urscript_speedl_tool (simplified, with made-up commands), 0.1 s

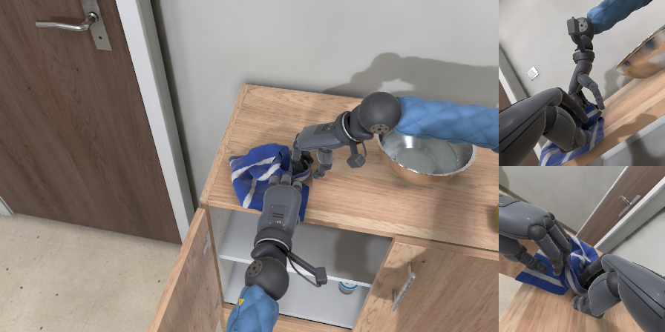R 114 682 579, 0 100 0, -88 0 48, 13, tips 17 32 123, 25 61 125, 6 62 124, -14 58 121. L 70 688 513, 13 68 72, -12 73 -67, 15, tips 17 -31 123, 25 -63 125, 6 -62 124, -14 -63 121. Camera 1513, -2 75 66, 100 2 0

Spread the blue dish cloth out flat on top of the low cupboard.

right: speedl(in_tool([0.000, 0.000, 0.000, 0.00, 0.00, 0.00]), a=5)
right: rq_move(240)
right: set_thumb([0.000, 0.010, 0.000])
right: set_index([-0.001, -0.016, 0.001])
right: set_middle([0.000, -0.024, 0.000])
right: set_ring([0.002, -0.016, 0.000])
left: speedl(in_tool([0.000, 0.000, 0.000, 0.00, 0.00, 0.00]), a=5)
left: rq_move(194)
left: set_thumb([-0.003, 0.016, 0.006])
left: set_index([0.000, 0.000, 0.000])
left: set_middle([0.000, 0.000, 0.000])
left: set_ring([0.000, 0.000, 0.000])
